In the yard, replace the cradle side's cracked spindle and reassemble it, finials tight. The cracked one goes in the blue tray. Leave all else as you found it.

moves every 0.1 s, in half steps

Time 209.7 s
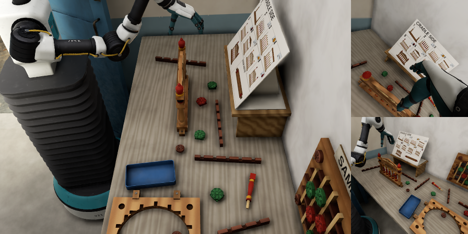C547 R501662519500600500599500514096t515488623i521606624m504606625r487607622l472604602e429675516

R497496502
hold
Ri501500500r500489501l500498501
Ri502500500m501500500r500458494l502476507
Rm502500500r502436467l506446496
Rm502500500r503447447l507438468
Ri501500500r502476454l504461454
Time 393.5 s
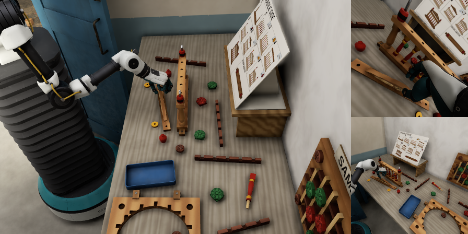C547 R470734512502600500599498514030t515524624i524570625m506569625r490541565l479539559e373701476

R498472501
hold
hold
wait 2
R499486508500494500500t500495500i500505500m500505500
R497474515500488500500
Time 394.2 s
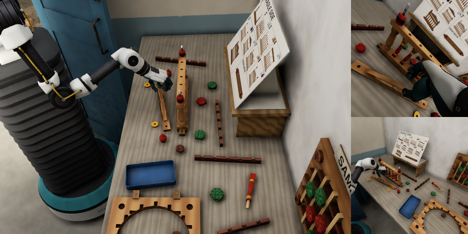C547 R470731512501600500599499515032t515524624i524571625m506570625r490541566l479539560e374700475

R497458522500480500500i500504500
R497450528500472500500
R499438534500466500500
R502434539500464500500
R509432541498464501500
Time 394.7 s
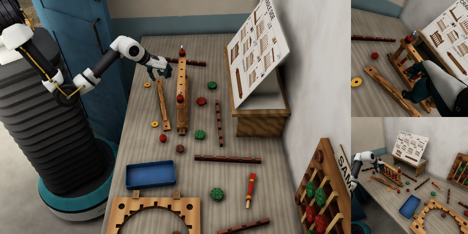C547 R470718519502600501592498539040t515519624i524574625m506574625r490541566l479539560e381698476

R513434543498462501500
R520434545500462500500
R526440546501462502500
R533442548501464502500
R541442552500462500500
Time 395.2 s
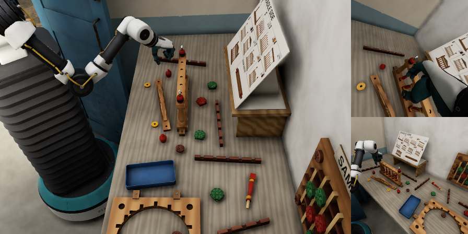C547 R476702531501600500574499568040t515519624i524575625m506574625r490541566l479539560e396691484

R545448551500462500500
R549452550500462500500
R547460544500464500500
R542470541500464500500
R538480536500464500500
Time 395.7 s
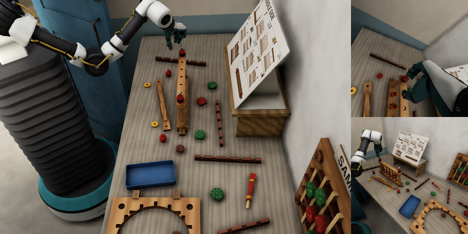C547 R489692543500600500547500588040t515519624i524575625m506574625r490541566l479539560e412677498

R532488531500464500500
R524498524502464499500
R519506521502466499500
R513514513500472497500
R507518509499478498500
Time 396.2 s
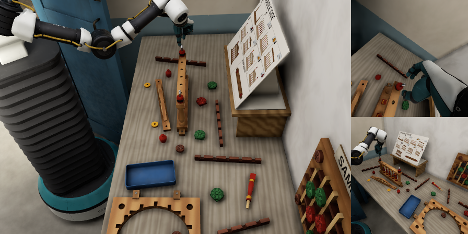C547 R496693549500600500518500598040t515519624i524575625m506574625r490541566l479539560e420663505

R501534504500486500500
R498548501500494500500
R497558500
R497552500
R496542501
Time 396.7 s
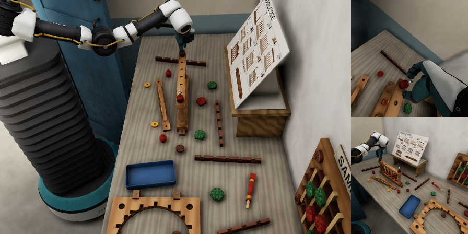C547 R497706550499600500511500599040t515519624i524574625m506574625r490541566l479539560e420662507

R496528501
R496512501
hold
hold
hold
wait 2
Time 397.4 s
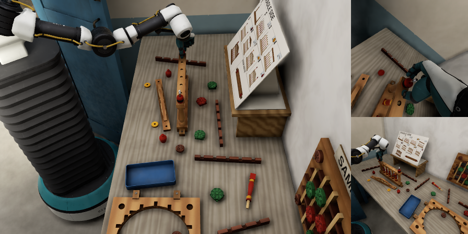C547 R497710550500600500512500599040t515519624i524574625m506574625r490541566l479539560e420662507

R494496499
hold
hold
hold
Rt500507500i500494500m500494500
Rt500504500i500496500m500497500
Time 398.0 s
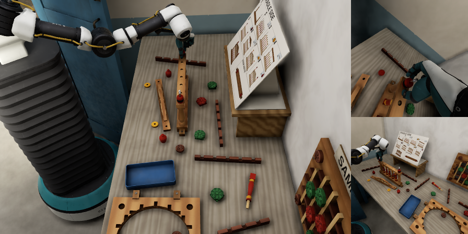C547 R496710550500600500512500599038t515520624i524574625m506573625r490541566l479539560e420663507

Rt500507499r500500499l500500499
Rt500504500i500495500m500496500r500500501l501500500
Rt500504500i500495500
Ri500495500m500495500r500500501
Rt500499500i500495500m500495500
